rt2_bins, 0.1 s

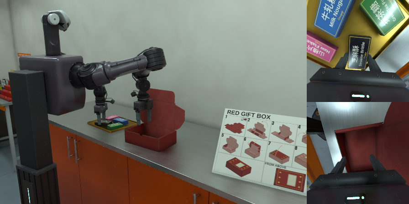R 403 -284 128, 0 0 -100, 98 -18 0, 74. L 516 145 29, 0 0 -100, -96 -27 0, 58. Base. Camera -888 -1181 620, 82 53 -24, 54 -84 -2

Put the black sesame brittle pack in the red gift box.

0 128 128 128 128 128 128 84 128 128 137 128 128 128 131 128 128 128
